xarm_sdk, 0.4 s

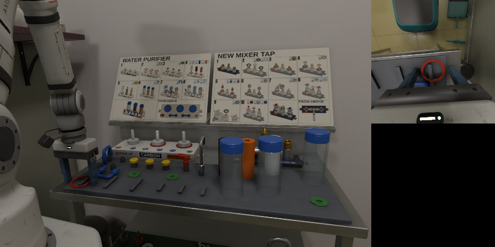R 407 173 22, 0 0 -100, -8 100 0, 78. Camera -92 -338 343, 91 33 -25, 33 -94 -4
arm.set_servo_cartesian([406.6, 172.9, 22.1, -179.9, 0.0, -175.4])
arm.set_gripper_position(602)

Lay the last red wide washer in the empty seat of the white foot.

arm.set_servo_cartesian([406.7, 172.8, 21.0, -179.8, 0.0, -175.4])
arm.set_gripper_position(416)
